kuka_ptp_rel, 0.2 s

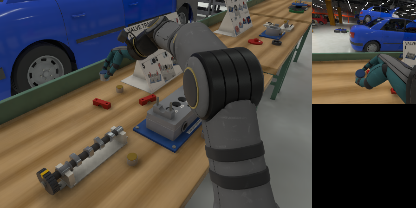R joints 28 28 -8 73 54 53 -20, 594 -186 1080, 27 58 -77, 91 -42 0, 12, tips 13 22 104, 13 56 105, 6 37 53. Torso joints 505. Base. Camera 81 190 1388, 53 -64 -56, -76 -65 3

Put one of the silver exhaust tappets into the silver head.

PTP_REL {A1 4.17, A2 -0.43, A3 -1.07, A4 -1.60, A5 0.56, A6 4.41, A7 -1.31}
GRIP(0.0)
